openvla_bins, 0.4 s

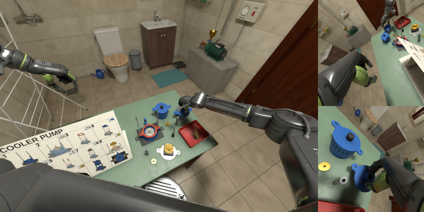R 167 21 740, 14 59 79, -38 -71 59, 24, tips 15 25 124, 24 65 125, 7 63 125, -10 40 61, -21 40 55. L -400 -77 486, 0 64 77, -82 44 -36, 17, tips 15 -24 124, 15 -70 125, 7 -43 74, -10 -41 67, -21 -39 60. Base. Head 11 50. Camera 661, 0 -64 -77

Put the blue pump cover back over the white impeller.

92 90 71 129 121 118 24 128 129 127 127 127 128 128 128 128 128 129 126 128 129 126 128 128 128 128 128 128 46 128 128 128 128 128 128 128 128 128 128 128 128 128 128 128 128 128 128 128 128
